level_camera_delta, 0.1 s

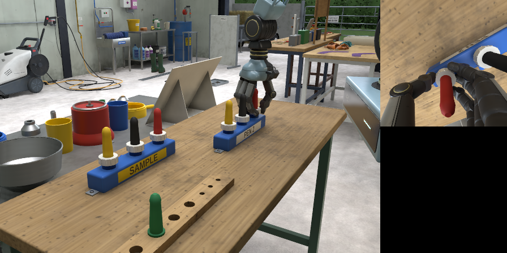R 231 349 1259, 0 100 0, -91 -1 -41, 39, tips 0 -27 175, 30 17 175, 0 35 179, -30 17 175. Base. Camera 425, 0 31 95, 100 0 0

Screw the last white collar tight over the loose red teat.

R500500498500558499485t500518494i500500500m500479495r500499500 B500500500
